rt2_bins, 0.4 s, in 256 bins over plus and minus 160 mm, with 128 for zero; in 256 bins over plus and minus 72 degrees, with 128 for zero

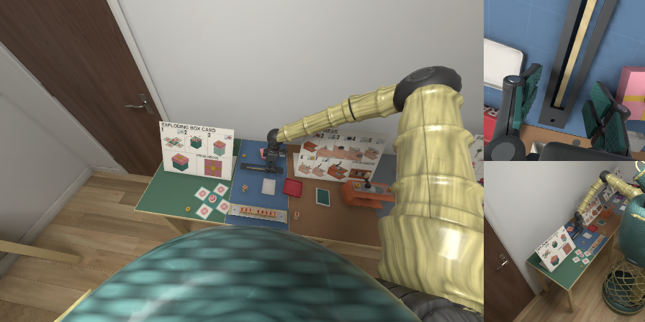R 708 -153 48, 0 0 -100, 99 -13 0, 66. Base. Camera 126 1 820, 62 1 -78, 2 -100 0

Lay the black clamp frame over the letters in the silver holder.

0 128 128 113 128 128 128 105 128 128 128
